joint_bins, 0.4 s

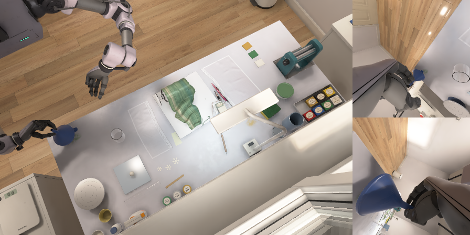R joints -15 16 91 -86 88 -5, 314 -103 141, 57 78 -26, -80 59 0, 11, tips 15 32 124, 21 59 125, 5 58 125, -12 42 56, -28 40 51. L joints -9 47 124 -92 81 13, 335 177 284, 61 -66 -43, 75 32 58, 42, tips 15 -18 124, 23 -75 125, 5 -75 125, -11 -40 66, -27 -38 59. Torso joints 589. Base. Camera 893 248 1298, -26 17 -95, 53 84 0

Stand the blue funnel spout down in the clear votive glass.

134 122 126 125 129 150 0 128 128 128 128 128 128 128 128 128 128 128 128 128 128 128 128 128 128 128 128 128 112 128 128 128 128 128 128 128 128 128 128 128 128 128 128 128 128 128 128 128
